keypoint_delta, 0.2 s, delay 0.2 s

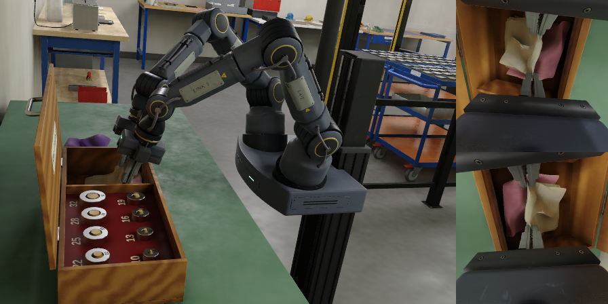R -223 540 1198, -25 94 -23, -91 -31 -28, 3. L -196 539 1108, -34 94 5, 91 31 28, 4. Base. Camera 616, 5 37 93, 99 -12 0

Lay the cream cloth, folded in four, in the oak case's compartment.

R500501500506502501498500498 L499501500507503502499500499
